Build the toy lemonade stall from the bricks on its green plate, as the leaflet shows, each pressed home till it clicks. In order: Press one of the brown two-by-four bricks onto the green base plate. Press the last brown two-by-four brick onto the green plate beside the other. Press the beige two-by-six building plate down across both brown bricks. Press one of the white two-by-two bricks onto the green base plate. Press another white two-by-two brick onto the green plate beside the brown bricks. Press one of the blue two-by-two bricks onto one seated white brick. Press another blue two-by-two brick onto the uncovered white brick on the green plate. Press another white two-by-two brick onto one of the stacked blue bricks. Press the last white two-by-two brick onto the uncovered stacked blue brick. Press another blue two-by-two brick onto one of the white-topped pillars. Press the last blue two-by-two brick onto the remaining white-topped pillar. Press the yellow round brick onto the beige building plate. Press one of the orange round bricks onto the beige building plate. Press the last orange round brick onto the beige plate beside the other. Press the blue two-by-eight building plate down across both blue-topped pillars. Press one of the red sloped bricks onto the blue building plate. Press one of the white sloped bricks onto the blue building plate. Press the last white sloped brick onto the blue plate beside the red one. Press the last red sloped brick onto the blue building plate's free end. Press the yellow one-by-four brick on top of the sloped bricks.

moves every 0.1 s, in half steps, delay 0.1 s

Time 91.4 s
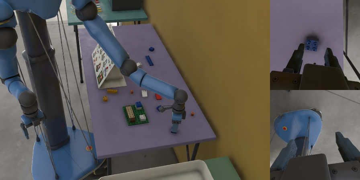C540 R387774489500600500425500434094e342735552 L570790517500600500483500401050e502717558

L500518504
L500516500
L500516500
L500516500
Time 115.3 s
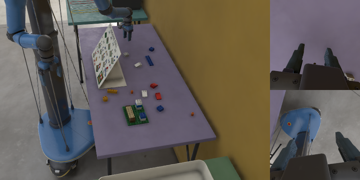C540 R399735547500600500438500421094e343696601 L498789756500600500561500421050e461695695

hold
hold
hold
L516494491500502500500
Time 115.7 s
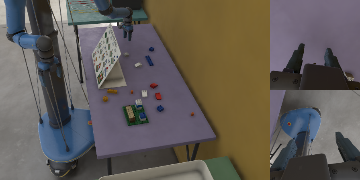C540 R399735547500600500438500421094e343696601 L499788756500600500561500421050e461695694

L533488479500504500500
L547482462500506500500
L555476451500506500500
L556474438500506500500
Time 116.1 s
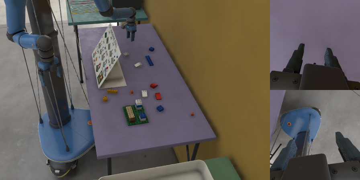C540 R399735547500600500438500421094e343696601 L508784748500600500558500418050e463697689

L549474430500506500500
L534474422500506500500
L517472417497508499500
L493474420497508499500
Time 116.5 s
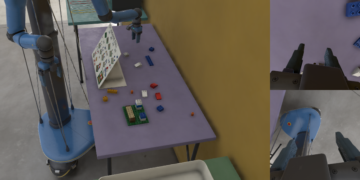C540 R399735547500600500438500421094e343696601 L516778729501600500553500415050e459701677

L472476427500506500500
L462480441500504500500
L461482456498504501500
L467488471498504501500
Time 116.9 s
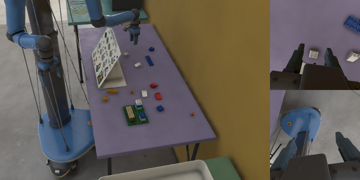C540 R399735547500600500438500421094e343696601 L509773718500600500550500414050e448705666

L477492482
L489496493500502500500
hold
L500500500
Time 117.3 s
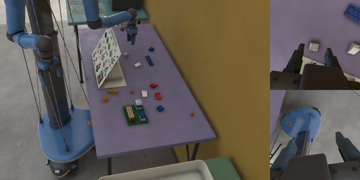C540 R399735547500600500438500421094e343696601 L506772715500600500549500413050e445705663

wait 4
L501502502
hold
hold
L500498500
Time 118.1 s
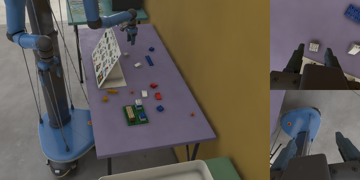C540 R399735547500600500438500421094e343696601 L506773715500600500549500413050e445705664

hold
L494508496496500506500
L486526490490500516500
L481536487487500523500
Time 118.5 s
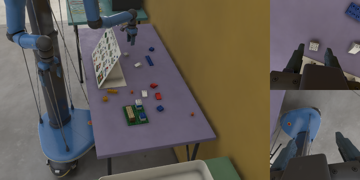C540 R399735547500600500438500421094e343696601 L504776714492600495549500413050e447705665

L479536486485500526500
L479536486486500528500
L479536486485500526500
L479534486485500526500
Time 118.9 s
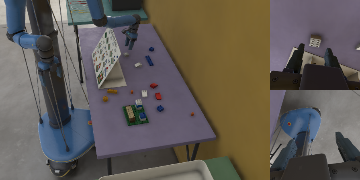C540 R399735547500600500438500421094e343696601 L500784711475596485549499413050e456703672

L479534486487500525500
L484532488490500520500
L492528496
L500524500
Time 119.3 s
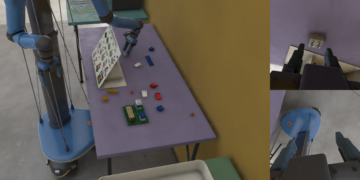C540 R399735547500600500438500421094e343696601 L496791709461590478549500413050e464699678

L500522500
L500518500
L499514498
L500508500
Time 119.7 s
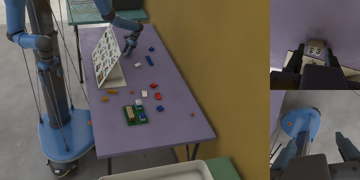C540 R399735547500600500438500421094e343696601 L496795709461590478549500413050e467698680

hold
hold
L500500500500500500460
L500500500500500500460
L500500500500500500460
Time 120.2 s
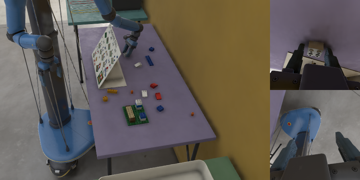C540 R399735547500600500438500421094e343696601 L496796709462590478549500413050e467698681

L500500500500500500460
L500498500500500500469
hold
hold
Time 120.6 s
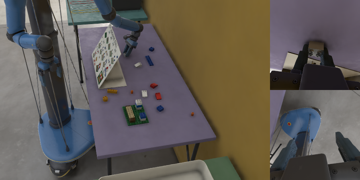C540 R399735547500600500438500421094e343696601 L496796709462590478549500413031e467698681

L500490500
L500478500
L500470500
L500466500499500498500
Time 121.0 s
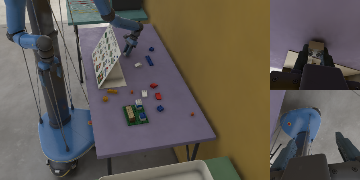C540 R399735547500600500438500421094e343696601 L496793709462590479549500413031e464699678

L508464506505500490500
L516462512512500479500
L521460514515500474500
L521458514515500474500
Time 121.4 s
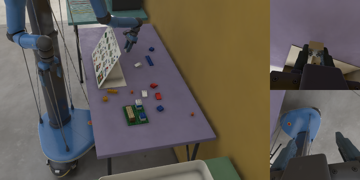C540 R399735547500600500438500421094e343696601 L499784711472595484549500413031e455703672

L521458514515500474500
L521460514513500475500
L521460514513500475500
L521460514513500477500
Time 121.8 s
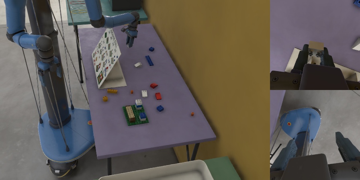C540 R399735547500600500438500421094e343696601 L504775714491599495549499413031e447705665

L513476508510500484500
hold
L500500500
hold
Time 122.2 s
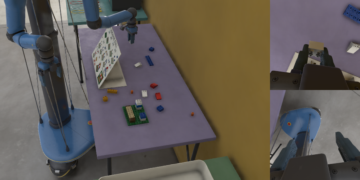C540 R399735547500600500438500421094e343696601 L506771715501600500549500413031e445705663

L504500501500498500500
L520502504500492500500
L542506505500484500500
L565512498498476501500
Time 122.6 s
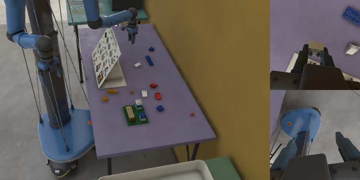C540 R399735547500600500438500421094e343696601 L509771716501600500553500415031e449705666

L581514491500472500500
L586514474500470500500
L585516456500470500500
L577516439499470498500
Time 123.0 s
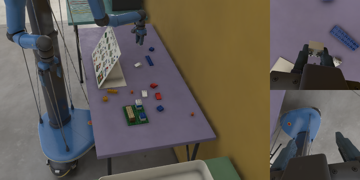C540 R399735547500600500438500421094e343696601 L529775710499600500572501431031e461702671

L565514427499470498500
L553514418499470498500
L545514412499470498500
L537516408499470498500
